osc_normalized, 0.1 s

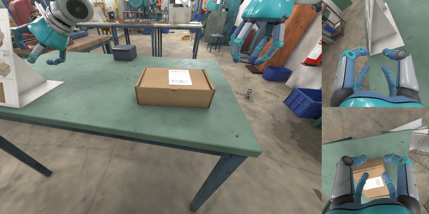R 488 -226 170, 0 0 -100, -43 91 0, 53, tips 0 -33 123, 33 0 123, 0 33 123, -33 0 123. L 542 374 159, 2 82 -57, 96 14 23, 47, tips 0 31 123, 30 0 123, 0 -30 123, -30 0 123. Base. Head 0 40. Camera 162 0 268, 77 0 -64, 0 -100 0

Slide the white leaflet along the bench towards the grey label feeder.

[0.000, 0.000, 0.000, 0.000, 0.000, 0.000, 0.16, 0.000, 0.000, 0.000, 0.000, 0.000, 0.000, 0.000, 0.000, 0.000, 0.000, 0.000, 0.000, 0.010, 0.074, -0.003, 0.069, 0.030, -0.054, 0.25, 0.000, 0.000, 0.000, 0.000, 0.000, 0.000, 0.000, 0.000, 0.000, 0.000, 0.000, 0.000, 0.000, 0.000, 0.000, 0.000, 0.000]
